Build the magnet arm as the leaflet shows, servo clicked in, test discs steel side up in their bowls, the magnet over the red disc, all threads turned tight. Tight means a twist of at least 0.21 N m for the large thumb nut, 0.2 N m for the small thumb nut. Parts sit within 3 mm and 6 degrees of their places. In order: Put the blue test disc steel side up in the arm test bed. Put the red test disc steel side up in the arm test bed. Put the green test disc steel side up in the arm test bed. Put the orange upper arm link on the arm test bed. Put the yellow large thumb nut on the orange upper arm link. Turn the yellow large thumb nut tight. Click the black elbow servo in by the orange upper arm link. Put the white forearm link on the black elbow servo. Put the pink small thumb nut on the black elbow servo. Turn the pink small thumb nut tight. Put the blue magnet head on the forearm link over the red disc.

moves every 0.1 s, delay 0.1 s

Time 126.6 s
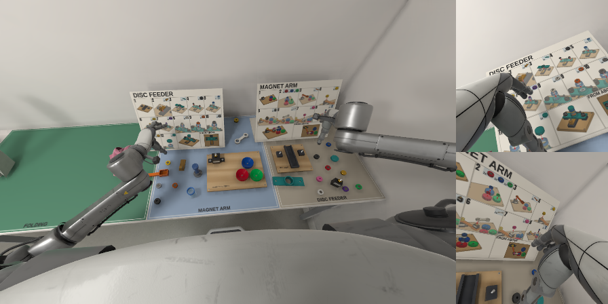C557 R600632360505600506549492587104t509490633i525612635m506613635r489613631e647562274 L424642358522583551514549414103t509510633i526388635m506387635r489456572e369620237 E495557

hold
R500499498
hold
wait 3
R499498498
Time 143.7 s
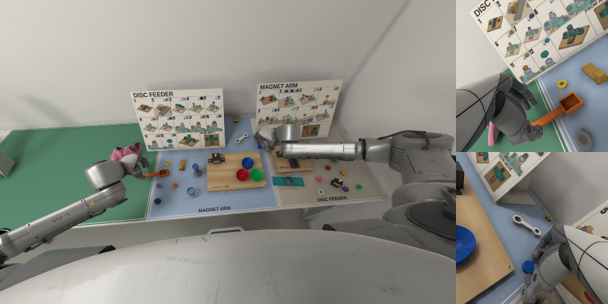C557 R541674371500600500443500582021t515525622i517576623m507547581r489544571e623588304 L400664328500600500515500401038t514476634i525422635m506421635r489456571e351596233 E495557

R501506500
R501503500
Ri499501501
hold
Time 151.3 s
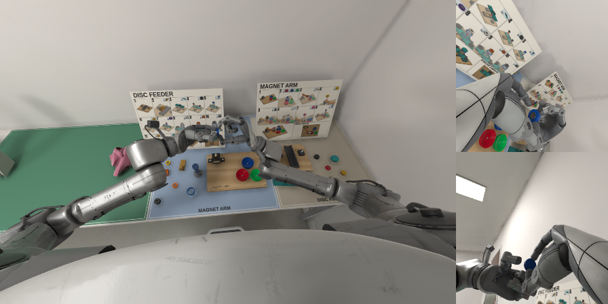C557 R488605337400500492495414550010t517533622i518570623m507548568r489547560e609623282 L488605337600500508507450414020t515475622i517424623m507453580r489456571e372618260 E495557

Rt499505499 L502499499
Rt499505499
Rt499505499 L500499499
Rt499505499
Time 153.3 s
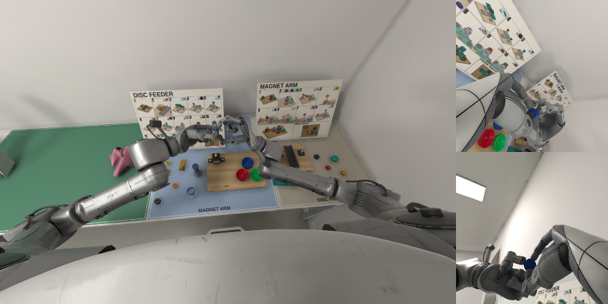C557 R488605338400500492495414550010t517533622i518570623m507548568r489547560e609623282 L489605337600500508507450414009t517468622i518432623m507453573r489456565e373619261 E495557

Rt500500499i500501500 Lt500495499m500500497r500499497
hold
Rt500499500i500501500 Lt500495499m500499497r500499498
Rt500499500i500501500
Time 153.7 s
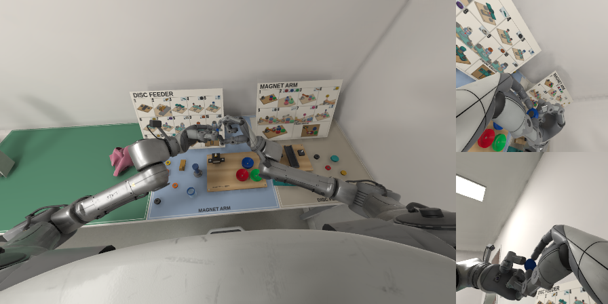C557 R488605338400500492495414550011t517532622i518571623m507548568r489547560e609623282 L489605337600500508507450414009t517468622i518432623m507453570r489455562e373619261 E495557

Rt500498500i500501500
Rt499494500i500505500m500500501r500499501 Lt500495498m500499499r500499499
Rt499493500i499505500m500499506r500498505
Rt499495500r500499506
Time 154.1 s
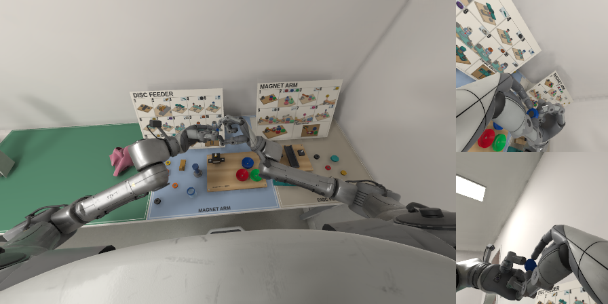C557 R488605338400500492495414550015t516530622i518573623m507548568r489547561e609623282 L489605337600500508507450414010t517468622i518432623m507452568r489454561e373619261 E495557

Ri499501500m500500507r500499506
R504499499m500500506r500499505
R509499500m500500505r500498504
R511498500499502496500r500499503
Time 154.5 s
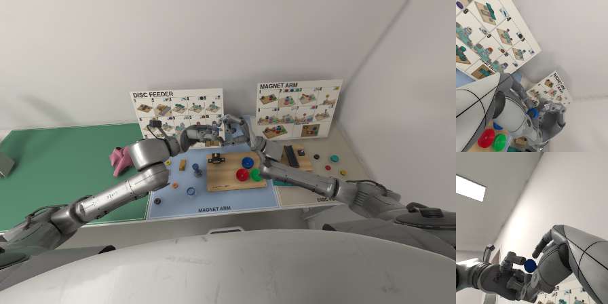C557 R489605338400501492495414550021t515525622i517577623m507547577r489545568e610623281 L489605337600500508507450414010t517468621i518432623m507451567r489453560e373619261 E495557

R509498499496505490500m500500502
R510497498494507486500r500500501
R514496498493508485500
R520496499493509485500
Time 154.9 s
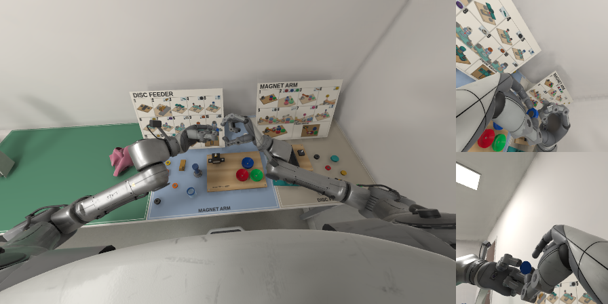C557 R493605338401513497488418555021t515525622i517577623m507547580r489544571e615621276 L489605337600500508507450414010t517468621i518432623m507451567r489453560e373619261 E495557

R524497500494509486500
R528497501494509486500 L499499499501501504500
R531497501493508485500 L496498499502503511500e485475520
R533498502493508485500 L492498500503504516500e479464526
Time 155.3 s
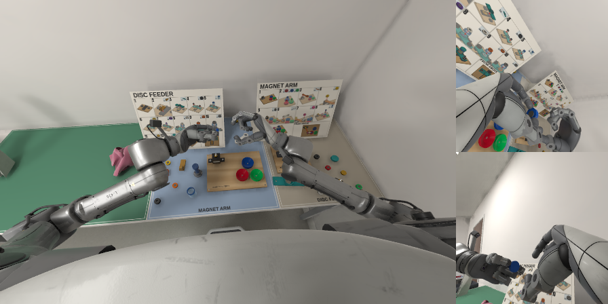C557 R504605339407535508478428566021t515525622i517577623m507547580r489543571e621620264 L488605337600503507508451413010t517468621i518432623m507451567r489453560e372618262 E495557

R535500504494509485500 L489501500503504518500e480462524
R537502506494509485500 L495507500503504517500
R538504508494508485500 L507515501503505517500
R538507510494508485500 L517520503503505518500
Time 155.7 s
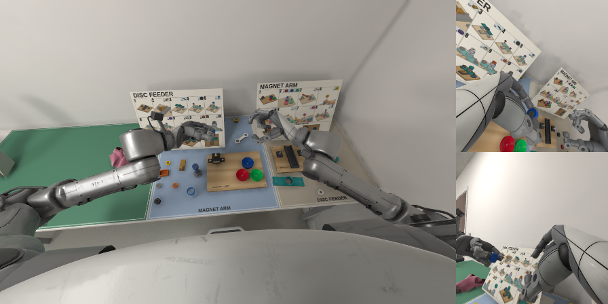C557 R520606341419556514472441576021t515525622i517577623m507547580r489543571e631611257 L485607338596527502514458411010t517468621i518432623m507451567r489453560e365604272 E495557

R538509512493508485500 L523522504503505518500
R537510512493508485500 L527524504503504517500
R536509512494508485500 L528525504503504517500e532501538
R535509511494509485500 L529526503503505518500
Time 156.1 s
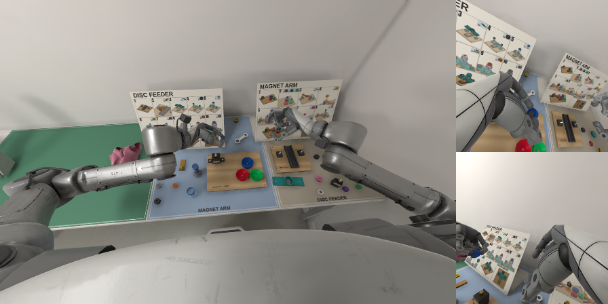C557 R537611347435575516470456585021t515525622i517577623m507547580r489543571e640597256 L494618339586551498517466408010t517468621i518432623m507451567r489453560e374604286 E495557

R534509511493509485500 L530527504503505518500
R532509511493508485500 L531528504503504517500t500495499i501506498
R529508510494508484500 L531528504503504517500
R526507509493508484500 L529528503503504517500e544498528
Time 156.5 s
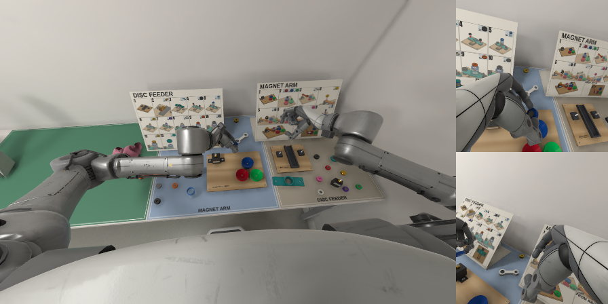C557 R553616352455588514474472592021t515525622i517577623m507547580r489543571e645584258 L507632341570572495519475405010t517468621i518432623m507451567r489453560e391605301 E495557

R523505508493508485500 L526528503503504517500e543496525
R519504507494508485500 L522530502503504517500e541497520
R514504505494508484500 L518531501503505517500e539498515
R509503504493508484500 L512529500504505517500e535497512
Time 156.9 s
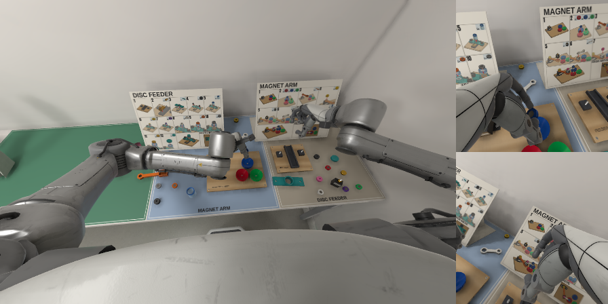C557 R565620356478597509481487597021t515525622i517577623m507547580r489543571e646577265 L518646343548587494518484403010t517468622i519432623m507451567r489453560e409604311 E495557

R505501503493508484500 L507527500504504517500e531497510
R501499501495506488500 L504524499503504517500e530496508
L503520499503504517500e529495508
L502514498503504517500e528494508
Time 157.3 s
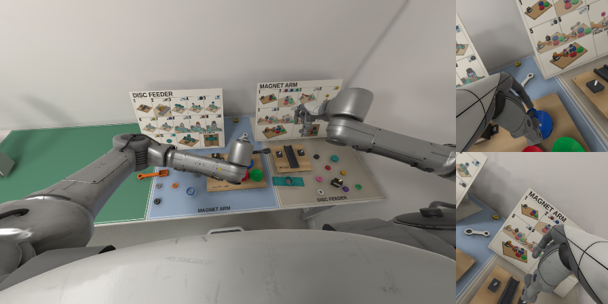C557 R569622357499600501491499600021t515525622i517577623m507547580r489543571e642577276 L521659343524597496514493401010t517468622i519432623m507451567r489453560e424603315 E495557

R500499498 L502508497503504517500e528493507
L502504498503503512500e521493505
L500501499501502505500
hold
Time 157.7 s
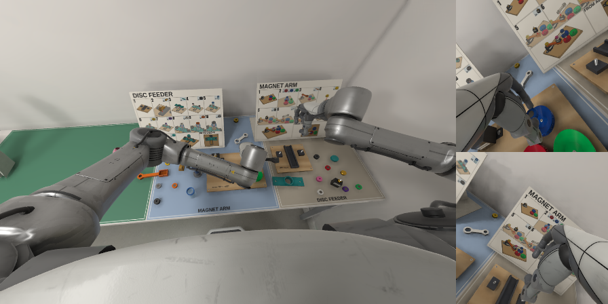C557 R569621357500600500491500600021t515525622i517577623m507547580r489543571e642577277 L521664343501600500509500400010t517468622i519432623m507451567r489453560e434601318 E495557

L498498500500500500500
hold
L500499499
L500501499
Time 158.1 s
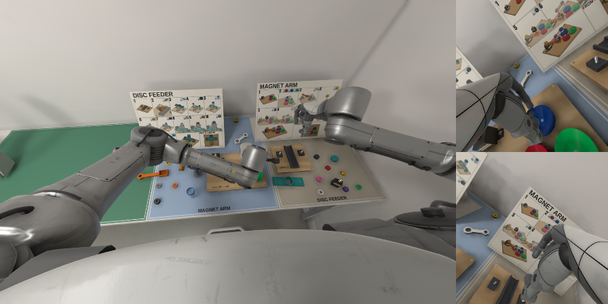C557 R569621357500600500491500600021t515525622i517577623m507547580r489543571e642577277 L521664343500600500508500400010t517468622i519432623m507451567r489453560e435600319 E495557

L500506498
L501510498
L500511499
L500511498
